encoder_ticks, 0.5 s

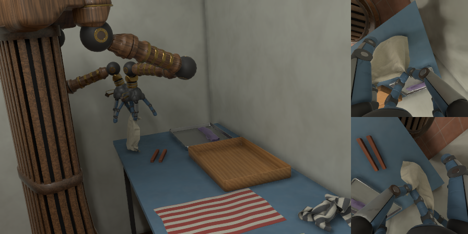R joints 11 67 -99 109 62 -85 29, 462 167 205, 3 10 -99, 31 94 10, 0, tips 0 -4 179, 115 0 177, 0 14 177, -121 0 176. L joints 90 47 -104 131 44 -92 -58, 526 300 205, 26 -12 -96, 13 99 -9, 0, tips 0 3 178, 116 0 177, 0 -15 178, -116 0 177. Torso joints 512. Base. Camera -579 -1548 725, 59 76 -26, 77 -63 -8
2168,2805,922,3292,2755,1085,2380,0,0,-4,179,115,0,177,0,14,177,-121,0,176,3072,2587,860,3535,2549,1004,1389,0,0,3,178,116,0,177,0,-15,178,-116,0,177,512,0,0,2048

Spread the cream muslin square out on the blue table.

2185,2791,895,3245,2738,1126,2340,0,0,9,171,115,0,177,0,-1,169,-120,0,176,2992,2578,873,3452,2539,1001,1385,0,0,-8,171,116,0,177,0,1,169,-116,0,177,513,0,0,2048
